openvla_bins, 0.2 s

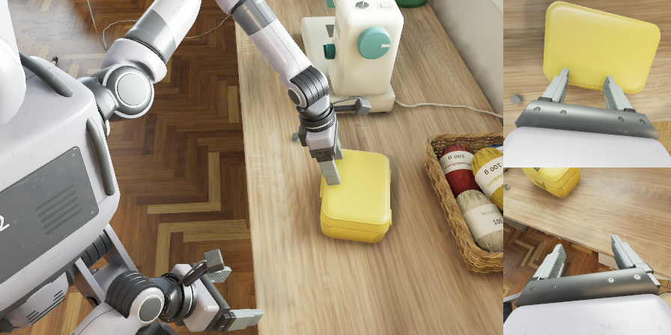R -24 210 866, 63 16 76, 56 58 -59, 86. L 174 -2 1111, 34 71 62, -18 70 -70, 65. Camera 877, 0 -70 -71

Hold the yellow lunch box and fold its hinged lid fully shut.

128 128 128 128 128 128 234 142 110 146 128 128 128 179
